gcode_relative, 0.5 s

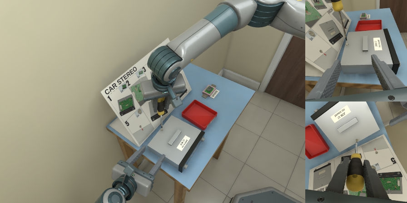R 679 43 222, 19 -15 -97, 67 75 1, 32. L 639 169 102, 10 -88 -47, -99 -11 0, 70. Base. Camera 406 423 815, 40 -50 -77, -82 -56 -7

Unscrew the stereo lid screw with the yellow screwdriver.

T1 G91 G1 X6.3 Y0.6 Z0.7 A0.2 B-0.3 C-62.1 S22.7
